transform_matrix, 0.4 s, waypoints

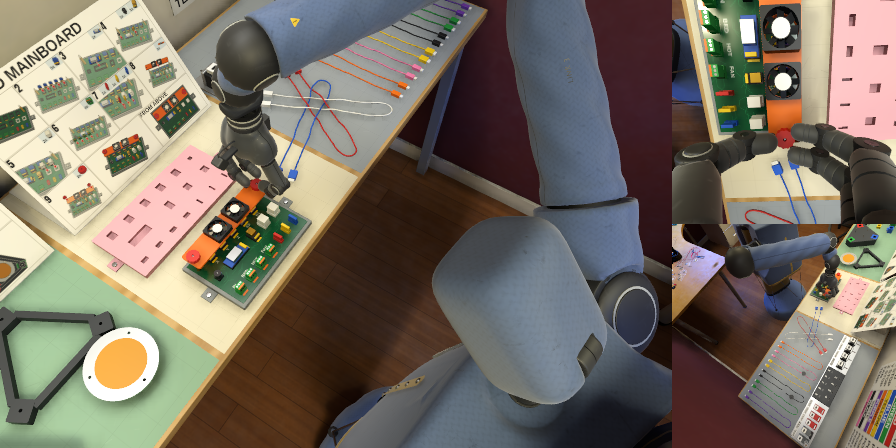R 625 37 808, -1 0 -100, 95 30 -1, 13, tips 0 -19 159, 15 17 160, -15 15 160. Base. Camera 72 258 1618, 41 -31 -85, -57 -82 3
matrix: -0.300 0.954 -0.009 0.625 0.954 0.300 -0.001 0.037 0.002 -0.009 -1.000 0.808; gripper: 0.013; thumb: 0.000 -0.019 0.159; index: 0.015 0.017 0.160; middle: -0.015 0.015 0.160
base: 0.000 0.000 0.000

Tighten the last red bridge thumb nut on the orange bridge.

matrix: -0.409 0.912 0.000 0.626 0.912 0.409 -0.004 0.036 -0.004 -0.002 -1.000 0.808; gripper: 0.000; thumb: 0.000 -0.013 0.156; index: 0.015 0.010 0.157; middle: -0.015 0.010 0.158
